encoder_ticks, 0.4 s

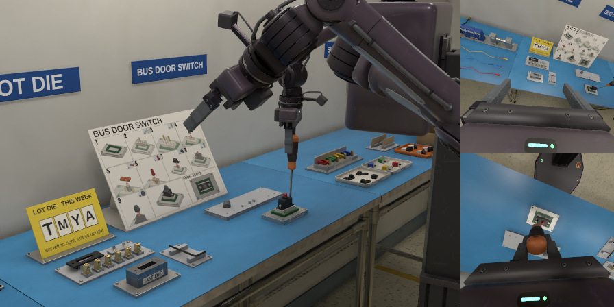R joints 105 50 -114 128 -75 -1 155, 360 -180 1104, 1 -1 -100, -19 98 -1, 31. L joints 113 147 -67 132 -83 34 -99, 255 463 1328, 73 -23 -64, -16 -97 16, 110. Torso joints 919. Base. Camera -199 1287 1510, 44 -86 -26, -89 -46 0
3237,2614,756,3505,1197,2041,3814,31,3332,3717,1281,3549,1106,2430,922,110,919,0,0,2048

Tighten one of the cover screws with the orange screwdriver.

3267,2611,731,3513,1211,2052,3812,22,3331,3717,1281,3549,1106,2431,922,110,919,0,0,2048
